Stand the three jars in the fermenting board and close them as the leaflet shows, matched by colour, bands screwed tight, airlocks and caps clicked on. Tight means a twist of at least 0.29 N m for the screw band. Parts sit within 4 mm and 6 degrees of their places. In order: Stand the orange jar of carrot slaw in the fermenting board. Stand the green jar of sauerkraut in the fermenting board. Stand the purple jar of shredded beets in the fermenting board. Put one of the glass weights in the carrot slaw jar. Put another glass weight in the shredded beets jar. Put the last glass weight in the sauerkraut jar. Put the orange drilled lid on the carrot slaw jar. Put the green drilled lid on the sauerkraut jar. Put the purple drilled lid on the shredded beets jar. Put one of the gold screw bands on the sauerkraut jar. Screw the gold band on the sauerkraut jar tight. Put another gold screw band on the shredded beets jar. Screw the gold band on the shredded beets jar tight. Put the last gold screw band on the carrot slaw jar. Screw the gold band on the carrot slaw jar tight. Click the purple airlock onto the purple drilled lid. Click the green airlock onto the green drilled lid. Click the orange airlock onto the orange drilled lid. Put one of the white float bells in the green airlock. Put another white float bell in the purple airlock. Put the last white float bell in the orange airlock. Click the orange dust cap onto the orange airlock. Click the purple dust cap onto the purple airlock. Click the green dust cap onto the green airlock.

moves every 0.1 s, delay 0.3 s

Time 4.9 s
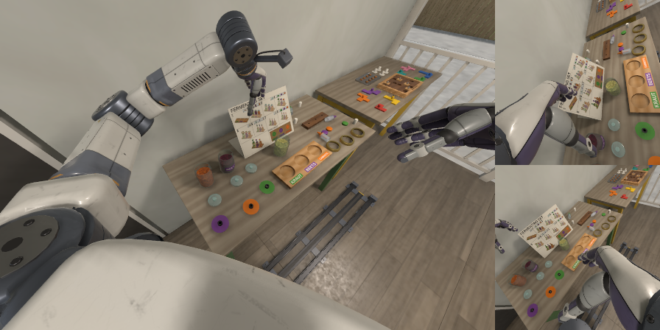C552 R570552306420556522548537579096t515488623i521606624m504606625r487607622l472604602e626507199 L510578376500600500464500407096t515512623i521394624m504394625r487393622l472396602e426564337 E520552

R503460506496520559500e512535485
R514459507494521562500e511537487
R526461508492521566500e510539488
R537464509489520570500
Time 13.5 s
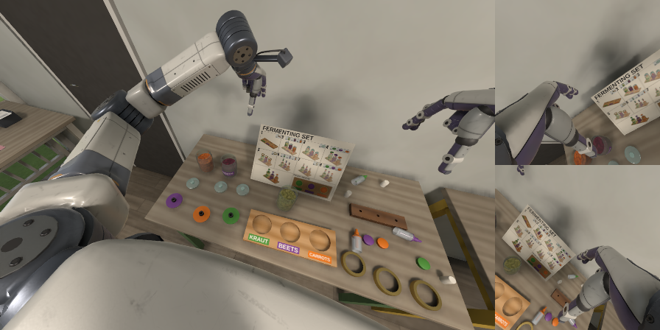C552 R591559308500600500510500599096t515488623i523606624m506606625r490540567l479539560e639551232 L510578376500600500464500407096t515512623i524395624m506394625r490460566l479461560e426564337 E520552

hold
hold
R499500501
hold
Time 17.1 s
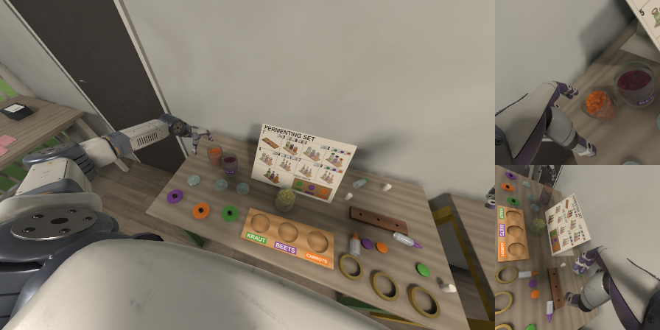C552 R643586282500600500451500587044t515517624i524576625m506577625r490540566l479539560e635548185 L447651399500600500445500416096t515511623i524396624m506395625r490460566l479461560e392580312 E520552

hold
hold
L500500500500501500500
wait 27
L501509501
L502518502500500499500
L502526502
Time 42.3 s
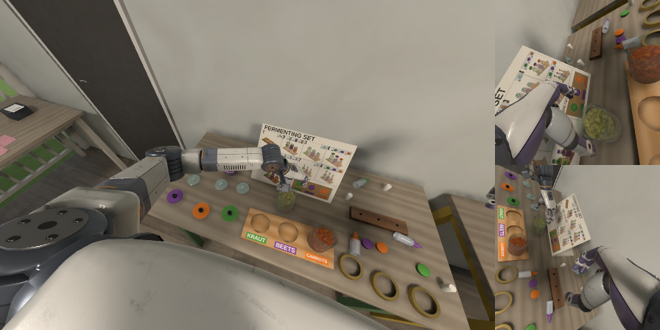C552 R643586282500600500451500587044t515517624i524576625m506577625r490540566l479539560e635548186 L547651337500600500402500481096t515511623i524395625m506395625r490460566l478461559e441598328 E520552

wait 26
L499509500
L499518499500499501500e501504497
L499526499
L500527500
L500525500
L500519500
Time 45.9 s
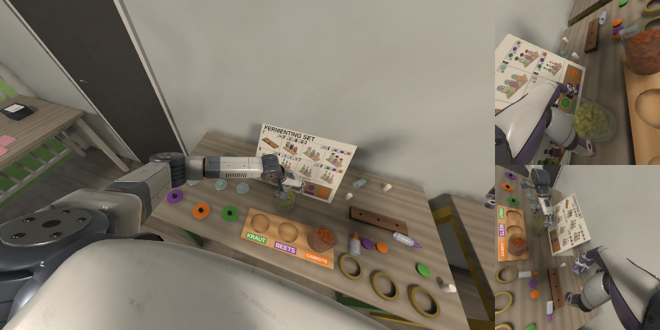C552 R643586282500600500451500587044t515517624i524576625m506577625r490540566l479539560e635548186 L547665337499600500402499480096t515511623i524395625m506395625r490460566l478461559e443603324 E520552

Lt500497502i500503501m500502500
Lt500482502i500514501m500511500
Lt500483501m500512500
Lt500488500i500510500m500511500
Lt500505500i500504500m500512500
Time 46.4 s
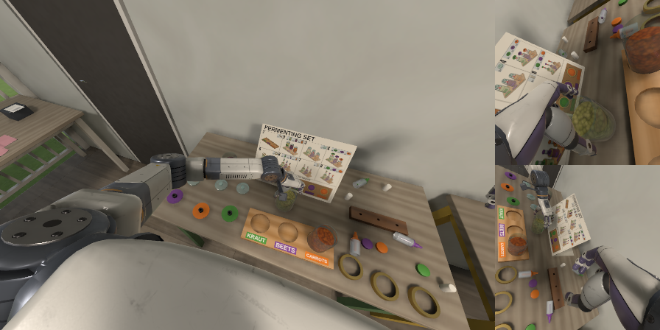C552 R643586282500600500451500587044t515517624i524576625m506577625r490540566l479539560e635548186 L547665337499600500402499480083t515501625i524405626m506401626r490460566l478461559e443603324 E520552

Lt500491501m500503500r500500499
Lt501473499i499511501m500508499r500500497l501500498
Lt502455494i499517500m500513498
Li499519500m500516498r500500497l501499497
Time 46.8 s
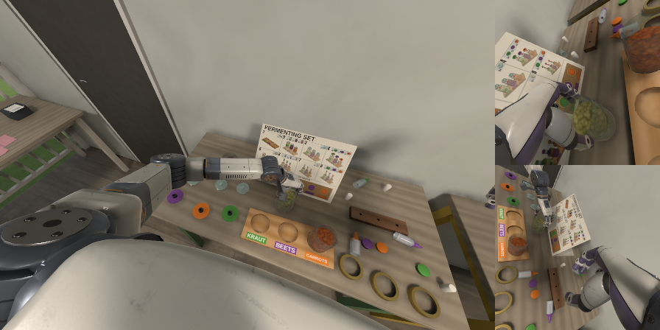C552 R643586282500600500451500587044t515517624i524576625m506577625r490540566l479539560e635548185 L547665337500600500402500480076t515501625i524409626m506410626r490460566l478461559e443603324 E520552

Lt503458493i499521499m500519497r500500497
Ll500500498
Lr500500497l500500498
Li498521499l500500498
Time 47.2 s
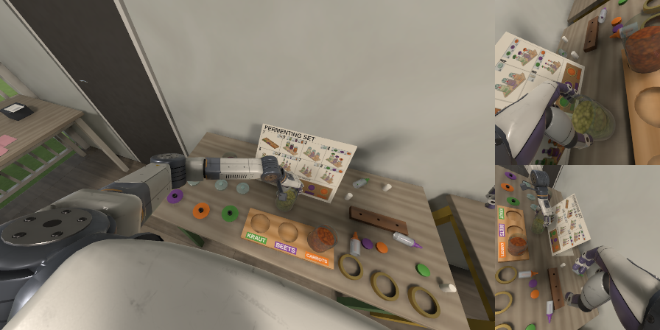C552 R643586282500600500451500587044t515517624i524576625m506577625r490540566l479539560e635548185 L547665337499600500402499480072t515496625i524409626m506409625r490460561l479460556e443603324 E520552

L500493499r500500497l500499498
L498483498500501500500
L489474490500503499500r499499498l500499498
L476468479500506499500
L462473468500509500500
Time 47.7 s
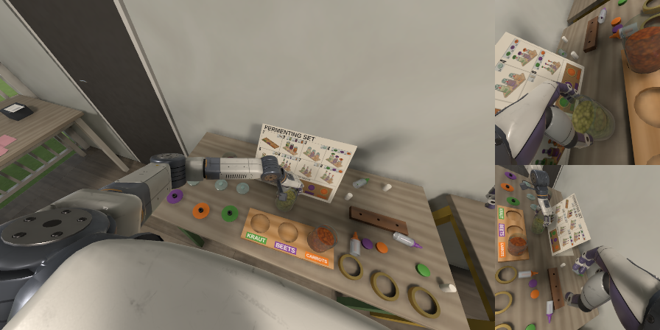C552 R643586282500600500451500587044t515517624i524576625m506577625r490540566l479539560e635548185 L546663336499600500402499480072t515496625i524409626m506409625r491460558l479459553e442602325 E520552

L456481464500511500500r500499499l500499499
L453490461500512500500e455486493
L453493461499512500500
L461498467499510500500r500499499
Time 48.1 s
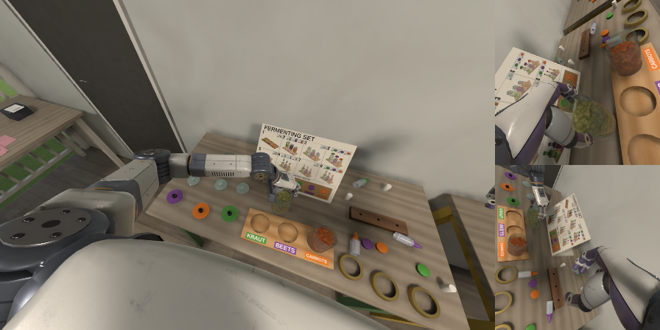C552 R643586282500600500451500587044t515517624i524576625m506577625r490540566l479539560e635548186 L532653325500600501400500493072t515496625i524408626m506409625r490459557l478458552e428598325 E520552

L471504475499508500500
L483505484
L493502493
hold
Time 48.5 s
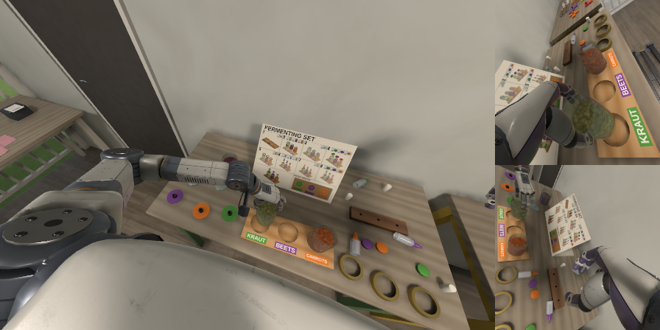C552 R643586282500600500451500587044t515517624i524576625m506577625r490540566l479539560e635548185 L519653314500600501400500504072t515496625i524408626m506409625r490458556l478458551e413594321 E520552

hold
hold
L498504499499501501500
L497510499499501502500
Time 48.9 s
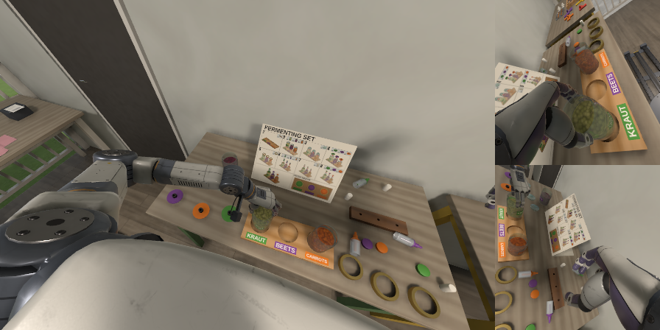C552 R643586282500600500451500587044t515517624i524576625m506577625r490540566l479539560e634548185 L517654312500600500400500506072t515496625i524408626m506409625r490458556l478458551e411593320 E520552

L498515500
L500516500
L500515500
L500512500
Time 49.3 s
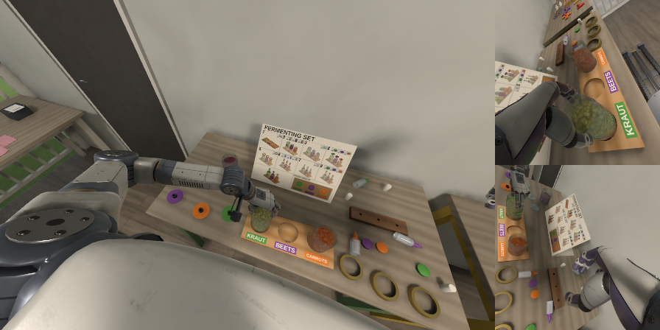C552 R643586282500600500451500587044t515517624i524576625m506577625r490540566l479539560e635548185 L516658312498600499400498507072t515496625i524408626m506409625r490458556l478458551e412594320 E520552

L500506500
L500501499
hold
hold
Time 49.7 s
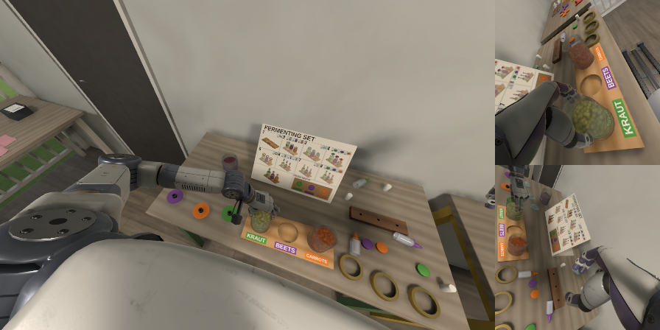C552 R643586282500600500451500587044t515517624i524576625m506577625r490540566l479539560e635548186 L516663312499600499400499507072t515496625i524408626m506409625r490458556l478458551e413596319 E520552

L500500500
L500501500t502479499i499511500m500509499
Lt499500500i500500501m500500501
L500500500t500502500i500498500m500498500
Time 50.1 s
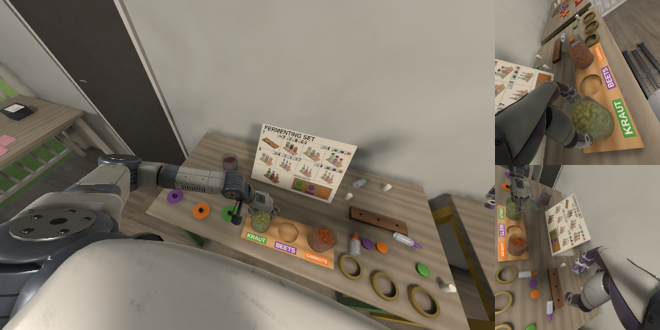C552 R643586282500600500451500587044t515517624i524576625m506577625r490540566l479539560e635548185 L516663312499600499400499507072t515496625i524409626m506409625r490458556l478458551e413596318 E520552

Lt500504500i500496500m500496500
Lt500509500i500490500m500488500r500501502l500501501
Lt500513498m500487500r500503503l501502505
Lt500509499m500491500r500502506l500501503
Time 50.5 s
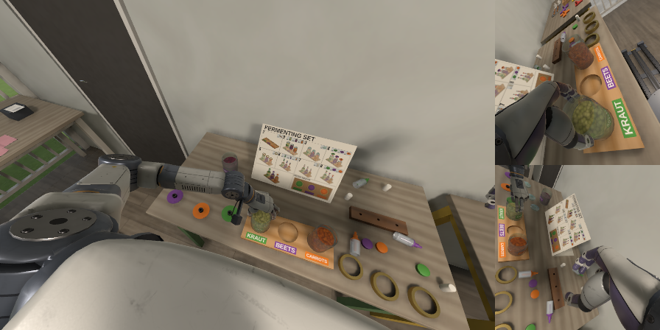C552 R643586282500600500451500587044t515517624i524576625m506577625r490540566l479539560e635548186 L516663312499600499400499507078t515499625i524406626m506407625r490458556l478458551e413596319 E520552

Li500497500l501502505
Lr500500503l500501504
L500494501500499500500m500501500r500500502
L499483502r500500502
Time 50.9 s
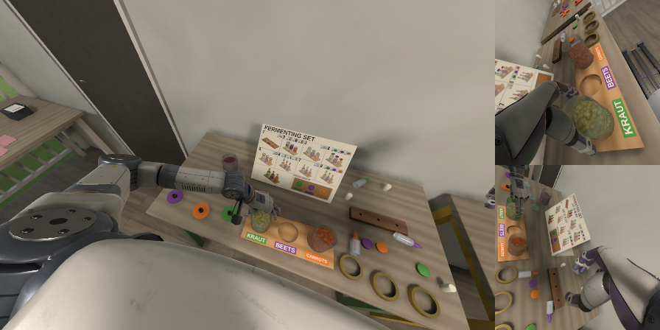C552 R643586282500600500451500587044t515517624i524576625m506577625r490540566l479539560e635548186 L516663312499600499400499507096t515511624i524396625m506395626r490460562l478460556e413596319 E520552

L495474511500497500500r500500502l501500501
L487471525500493500500r500500502l501500501
L481476539500488500500r500500502
L476484547500486500500
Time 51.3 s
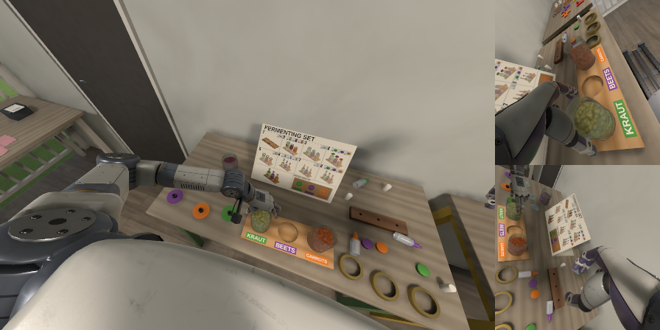C552 R643586282500600500451500587044t515517624i524576625m506577625r490540566l479539560e635548186 L515656315499600499400499504096t515511623i524396625m506395626r490460564l479461559e411594319 E520552

L475492551500485500500
L475497552500484500500e484484497
L475499552500484500500e487486498
L474500552501484500500
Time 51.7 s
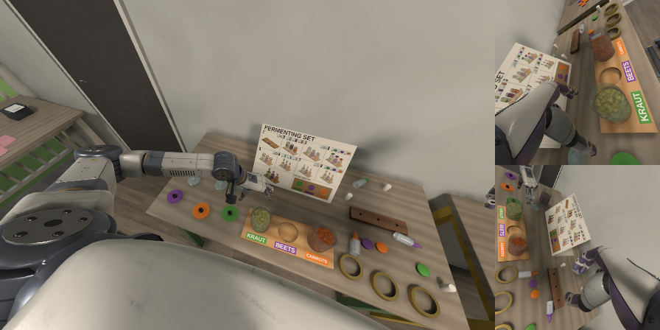C552 R643586282500600500451500587044t515517624i524576625m506577625r490540566l479539560e635548186 L506650333499600499401499485096t515511623i524396625m506395626r490460566l479461559e404586319 E520552

L474501552501485500500
L474502552501485500500
L475502552501485500500
L475501552501484500500
